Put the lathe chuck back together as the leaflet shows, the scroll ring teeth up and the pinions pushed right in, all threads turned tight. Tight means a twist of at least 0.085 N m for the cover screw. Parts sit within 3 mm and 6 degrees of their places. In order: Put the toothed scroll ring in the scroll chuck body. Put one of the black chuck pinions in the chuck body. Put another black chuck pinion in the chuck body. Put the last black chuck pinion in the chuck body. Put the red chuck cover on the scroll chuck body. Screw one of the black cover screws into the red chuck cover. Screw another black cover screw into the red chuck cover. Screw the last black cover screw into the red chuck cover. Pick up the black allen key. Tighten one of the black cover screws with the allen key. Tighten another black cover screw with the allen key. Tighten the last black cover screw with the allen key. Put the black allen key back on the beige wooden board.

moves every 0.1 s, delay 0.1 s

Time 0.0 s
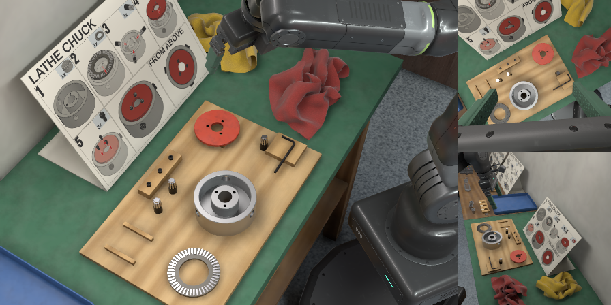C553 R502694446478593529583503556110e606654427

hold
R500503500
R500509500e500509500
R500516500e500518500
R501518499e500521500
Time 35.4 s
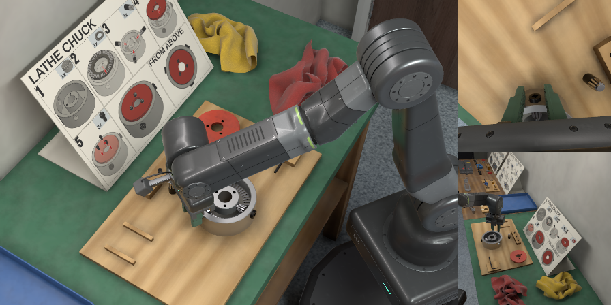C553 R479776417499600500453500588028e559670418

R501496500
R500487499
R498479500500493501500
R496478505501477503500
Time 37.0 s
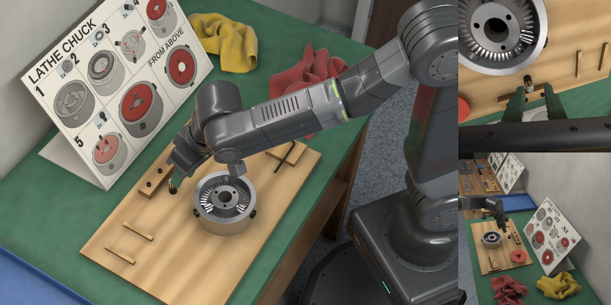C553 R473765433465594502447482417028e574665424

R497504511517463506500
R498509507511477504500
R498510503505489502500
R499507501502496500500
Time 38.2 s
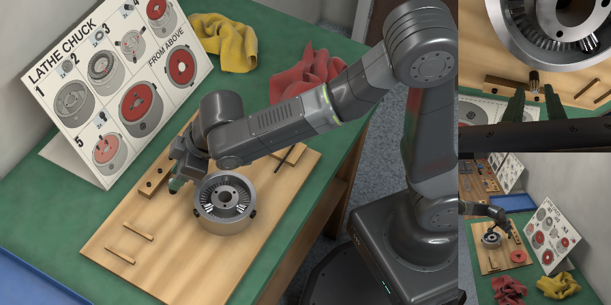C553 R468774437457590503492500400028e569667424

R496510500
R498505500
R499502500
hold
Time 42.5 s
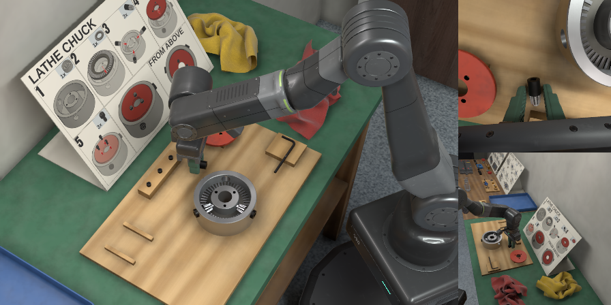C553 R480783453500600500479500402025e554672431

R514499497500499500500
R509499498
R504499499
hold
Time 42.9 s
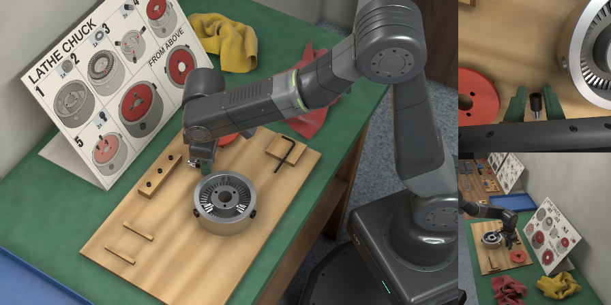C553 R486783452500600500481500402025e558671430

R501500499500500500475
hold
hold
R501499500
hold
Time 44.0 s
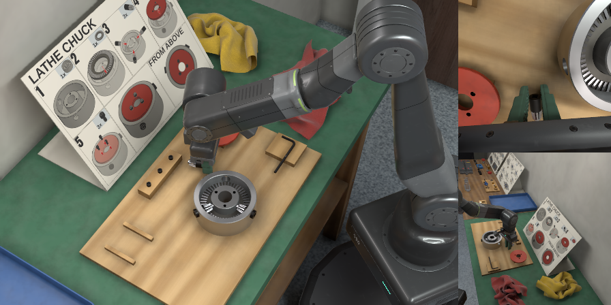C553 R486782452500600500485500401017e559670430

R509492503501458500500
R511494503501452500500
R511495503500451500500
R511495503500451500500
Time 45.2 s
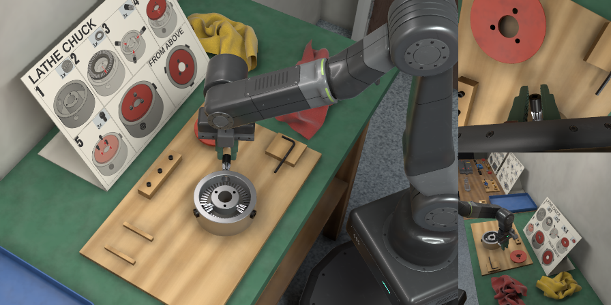C553 R496776454500600500600500495017e570666430

hold
hold
R501500499
R500500497500499500500
R500499495
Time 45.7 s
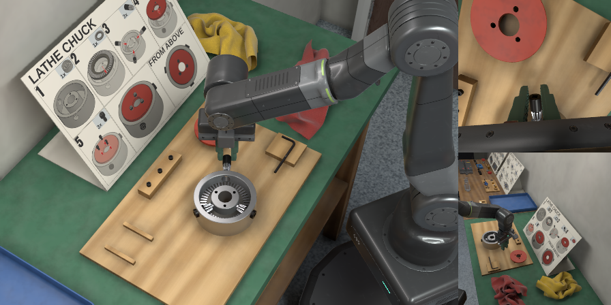C553 R496776453500600500600500496017e570666430

R500499494
R501499494
R501499494
R500499494
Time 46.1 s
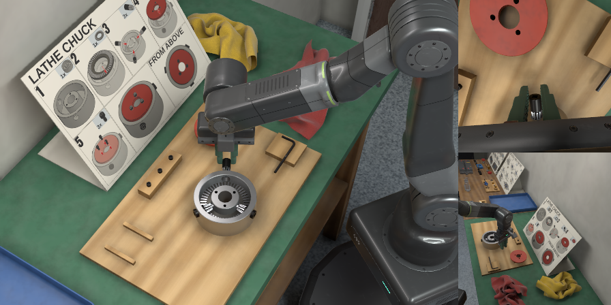C553 R496776451500600500600500497017e570666429

R500500493
R501500494
R501499494
R500499494
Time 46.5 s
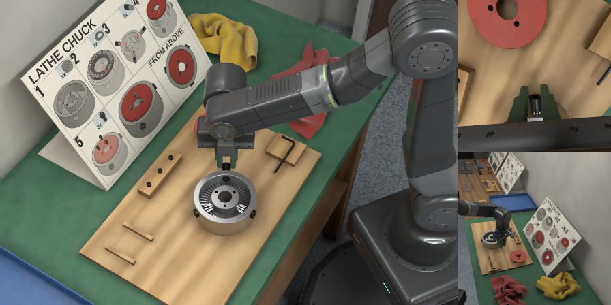C553 R496776448500600500600500497017e570666428

R500499494
R501499494
R501499494
R501499494
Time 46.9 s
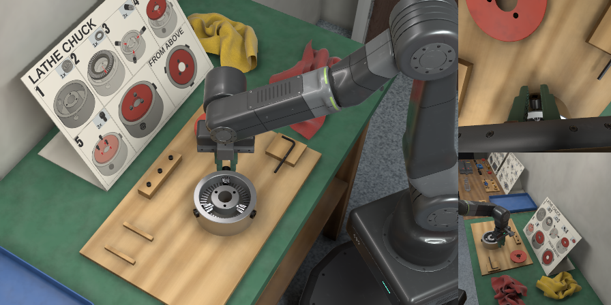C553 R495776446500600500600500497017e571666428

R500499494
R500499496
R501499498
hold
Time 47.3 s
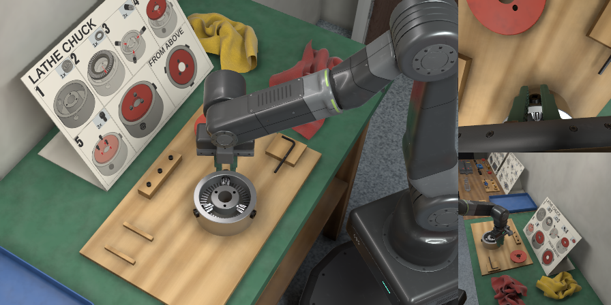C553 R495776444500600500600500497017e571666427

hold
hold
R501500499500500500511
hold
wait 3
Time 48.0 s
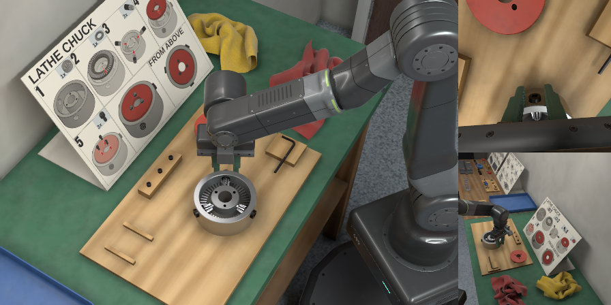C553 R495776444500600500600500497028e571666427

R500499500
R500498504500503501540
R501496512500508502540
R501493520499517505540
R500491526498530508540
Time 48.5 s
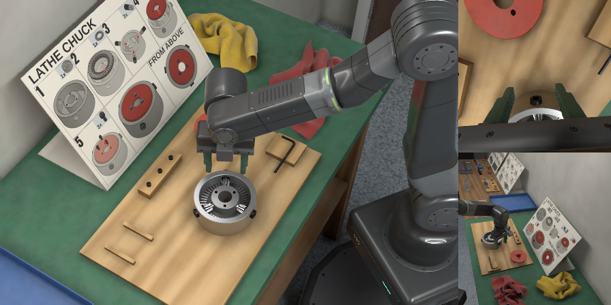C553 R495775446499600500600501492068e572666427

R500490530496541511540
R500490532494546512540
R501489533492547512539
R500488534490546512500
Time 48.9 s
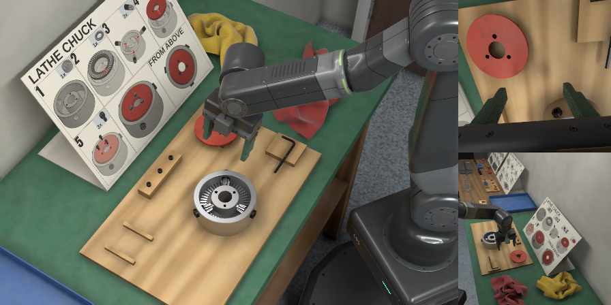C553 R495772457486599499584512447082e578664431

R500489532488544512500
R499490530487541511500
R499493524489533509500
R498499515493520506500
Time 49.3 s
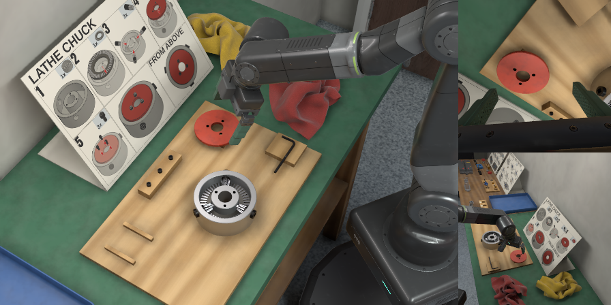C553 R495767473466594499522507403110e583663433

R498503507496510503500
hold
R500500500500501500500
hold
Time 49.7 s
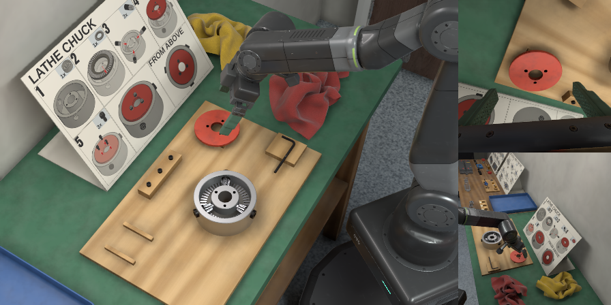C553 R494767477460592499501500400110e583663434

hold
hold
hold
R500500499
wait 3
R497507499
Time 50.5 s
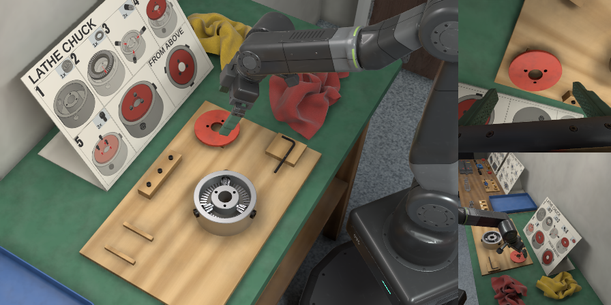C553 R494767477460592500501500400110e583663434

R494515498
R491522498
R490524498
R491520498
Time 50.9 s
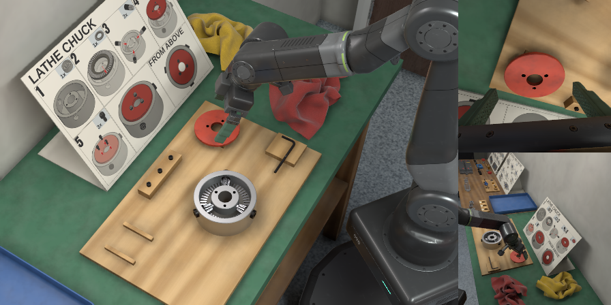C553 R491774477460592500501500400110e578665436

R494513499
R498506499
R500502499
hold
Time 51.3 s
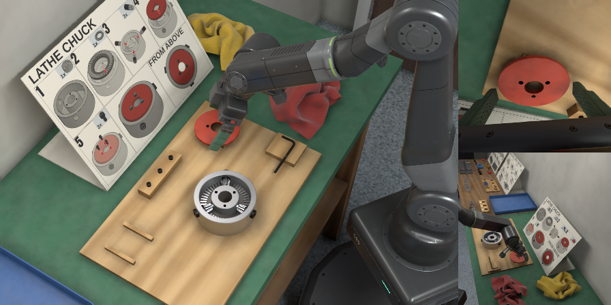C553 R488780477460592500501500400110e572666438

hold
R500499500500500500460
R500499500500500500460
R501499499500500500460
hold
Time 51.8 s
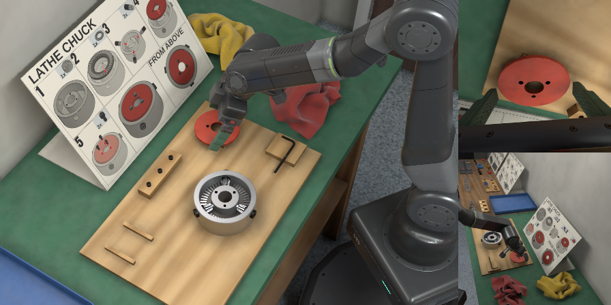C553 R488780477460592500501500400110e571666438

R501500499500500500460
R500500500500500500490
R500500500500500500490
R500500499500500501490
hold
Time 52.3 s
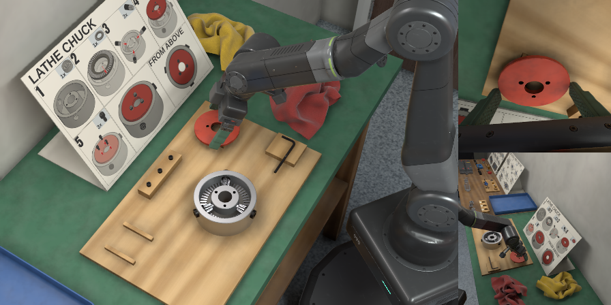C553 R488780477460592500501500400100e571666438

R501500499500500500500
hold
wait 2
R501488500
R501477497500501500500
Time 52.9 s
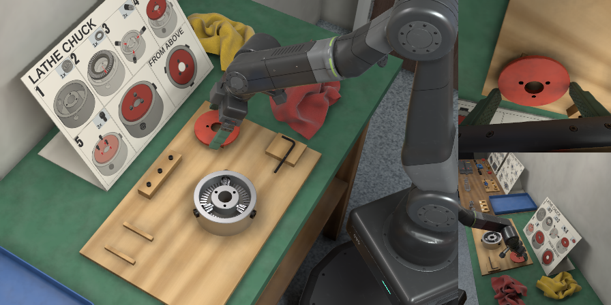C553 R488780477460592499501500400100e572666438

R502468484500504500500
R503468468500508499500
R505478452500512499500
R506491442500515500500
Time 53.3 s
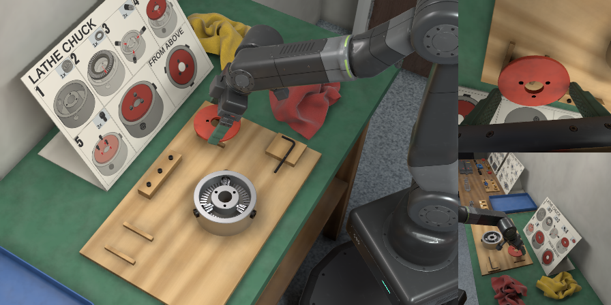C553 R489768470461592502495500400100e581664432

R507498439500516500500
R507499439499516500500
R506499442499515501500
R505500448499513501500
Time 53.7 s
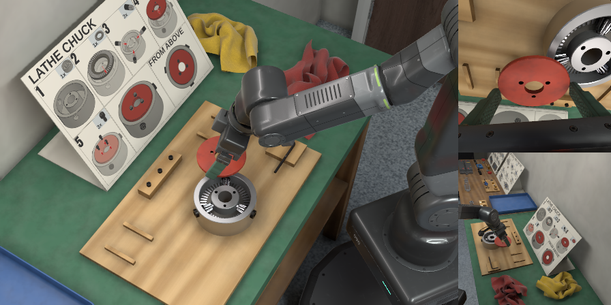C553 R491766444463592512472501404100e590662426

R504502462499509501500
R503504477499506500500
R501503489499503500500
R500501496500501500500
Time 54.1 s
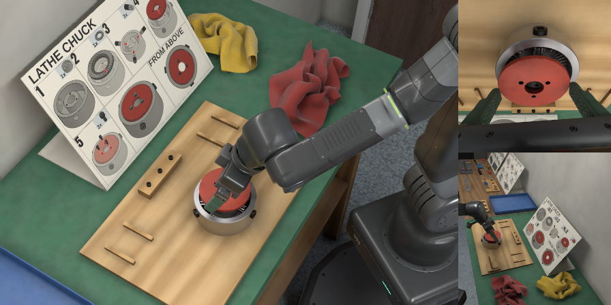C553 R493767427464592517458500409100e590662423

hold
hold
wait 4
R500499501
hold
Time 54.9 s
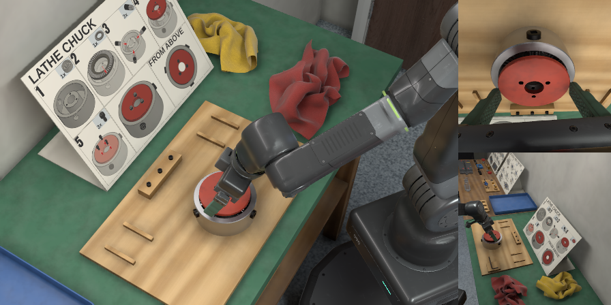C553 R493767426464592517457500410100e590662423

hold
hold
R501501500
R501503500500499501500
R501504500500498501500
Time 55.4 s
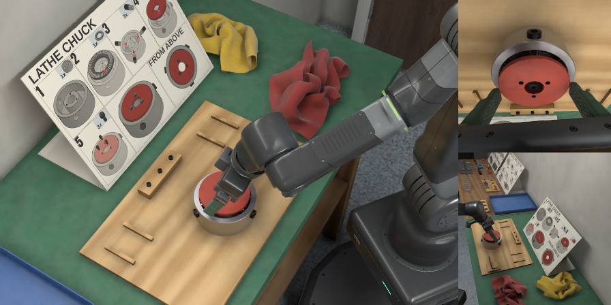C553 R493767427464592517457500410100e590662423

R501505500
R501505500
R501503500
R501499500
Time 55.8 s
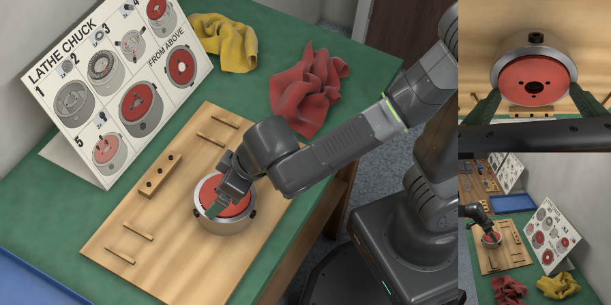C553 R493769427463591517459500409100e589662423

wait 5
R500500500500500500510
hold
hold
hold
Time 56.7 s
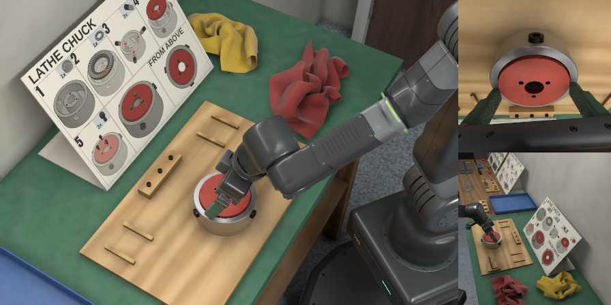C553 R493769427463592517458500409100e589662423

hold
R501500500
R501499500500500500460
R498495502499499499460
R493490504499498497460
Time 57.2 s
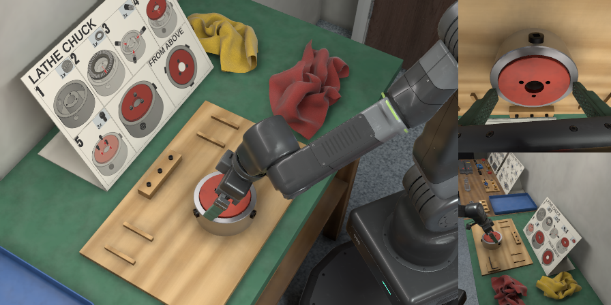C553 R493769427463592517458500409110e589662423

R481493511499496493500
R468500520498492488460
R458506526497489485460
R454507529496488484460
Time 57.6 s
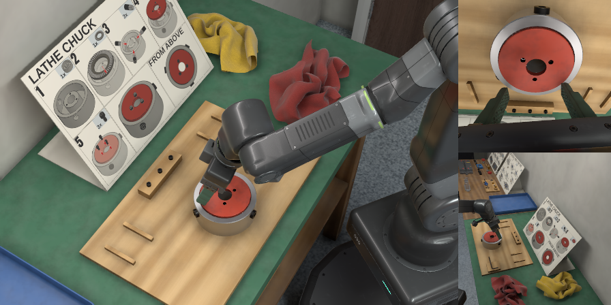C553 R485767432472595512465502406070e580664423

R455506528495488484460
R460505525495489486460
R471506518497492490469
R484508511498495494500
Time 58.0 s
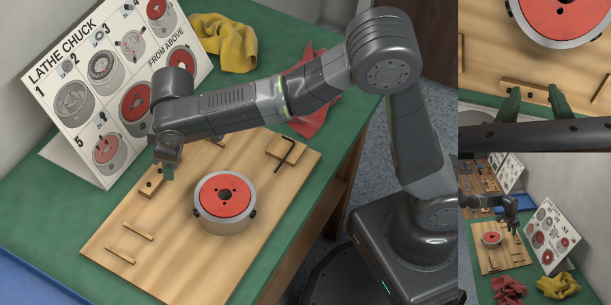C553 R466770443494600502483501402030e552673426

R493506505
hold
R500499500500500500500
hold
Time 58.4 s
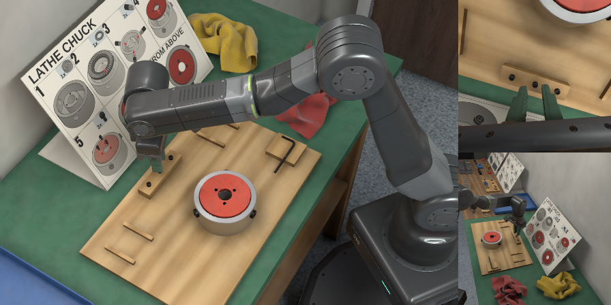C553 R461773447500600500487500401020e544678428

hold
hold
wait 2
R502499499
hold
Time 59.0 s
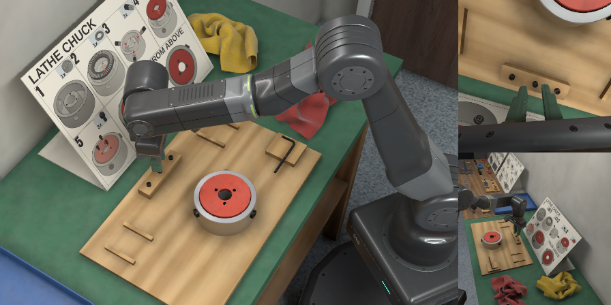C553 R461773447500600500487500401020e544678428

R502499499
hold
hold
R501505499
R501512499
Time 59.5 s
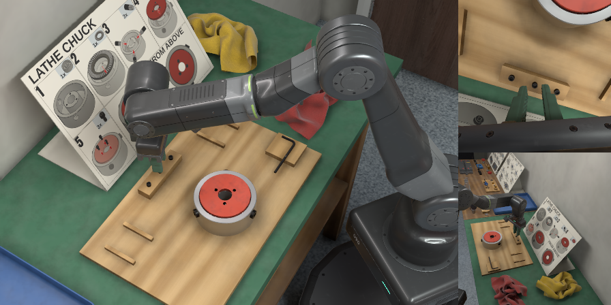C553 R461773446500600500487500401020e544678428

R501513499
R501510500
R501505500
R501502500
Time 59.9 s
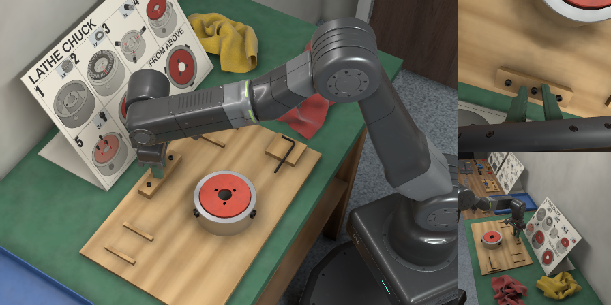C553 R461778446500600500487500401020e542679428

hold
R501499499500500500480
hold
hold
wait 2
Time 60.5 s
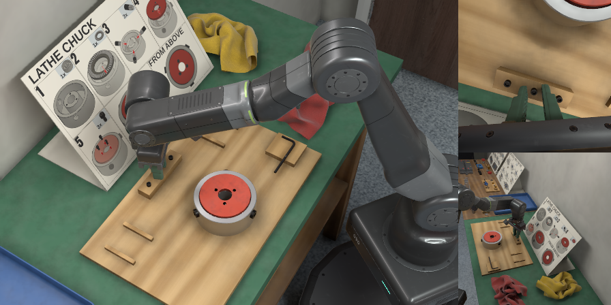C553 R461779446500600500487500401020e542679428

hold
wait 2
R502489500
R502478500500498500500
R505471497500487501500
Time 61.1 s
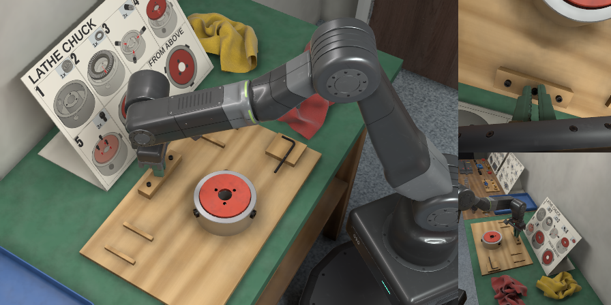C553 R461777446500600500487500401009e543679428

R510471494501474500500
R515479492501461500500
R517489490500452500500
R518495489500448500500
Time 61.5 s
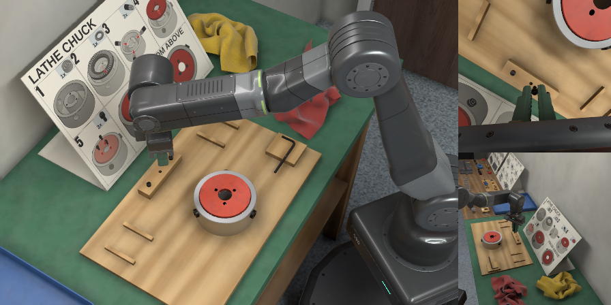C553 R464766444500600500523500403009e550675427

R518498489500448500500
R518498490500448500500
R518498490500447500500
R518498489500447500500
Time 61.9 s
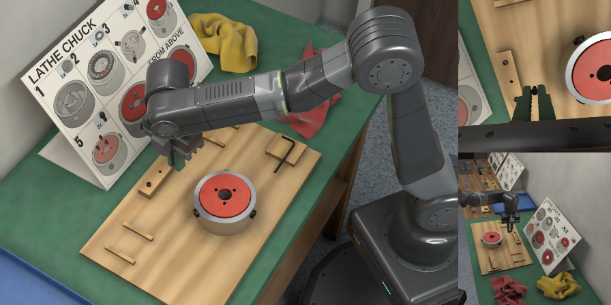C553 R471765440500600500580500439009e557671426

R518499489500447500500
R518499490500447500500
R518498490500448500500
R519498489501448500500
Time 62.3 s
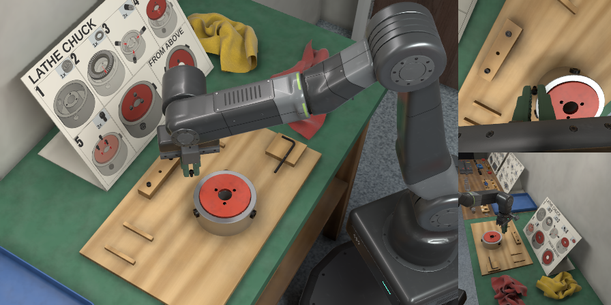C553 R478765436500600500599500515009e563668424

R519499489500447500500
R518499490500448500500
R516499491500451500500
R513501493500462500500
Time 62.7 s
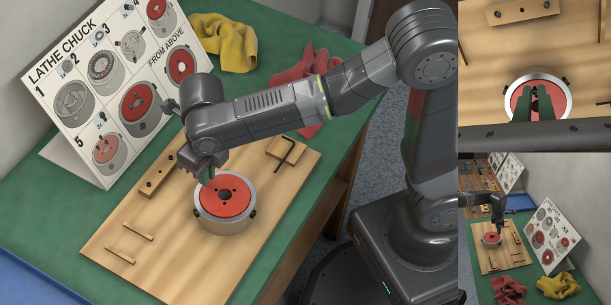C553 R487764431500600500551500586009e570666423

R509502495500475500500
R504502497500487500500
R502501499
hold
